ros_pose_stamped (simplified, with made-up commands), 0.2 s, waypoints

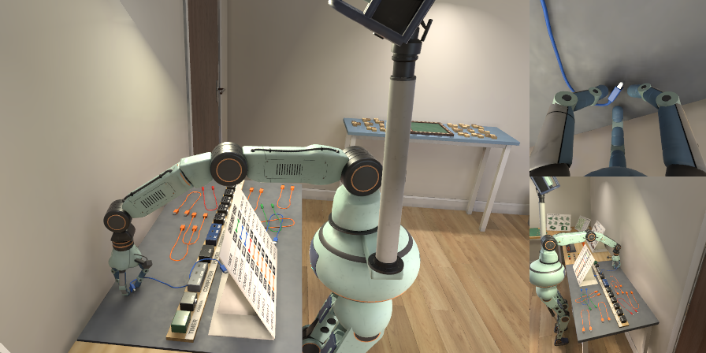R 660 130 15, -1 0 -100, 79 61 -1, 33, tips 0 -24 146, 22 12 147, -21 12 147. Base. Camera 191 1072 843, 6 -91 -41, -100 -8 4
pose: {position: {x: 0.6604, y: 0.1303, z: 0.0151}, orientation: {x: -0.441, y: -0.898, z: 0.002, w: 0.003}}
gripper: {position: 0.0330}
thumb: {thumb_x: 0.0000, thumb_y: -0.0244, thumb_z: 0.1464}
index: {index_x: 0.0215, index_y: 0.0124, index_z: 0.1466}
middle: {middle_x: -0.0210, middle_y: 0.0121, middle_z: 0.1467}
base: {forward: 0.0000, left: 0.0000, turn_left: 0.000}

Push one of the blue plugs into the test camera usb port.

pose: {position: {x: 0.6604, y: 0.1304, z: 0.0120}, orientation: {x: -0.441, y: -0.898, z: 0.002, w: 0.002}}
gripper: {position: 0.0339}
thumb: {thumb_x: 0.0000, thumb_y: -0.0251, thumb_z: 0.1473}
index: {index_x: 0.0212, index_y: 0.0125, index_z: 0.1470}
middle: {middle_x: -0.0216, middle_y: 0.0123, middle_z: 0.1470}
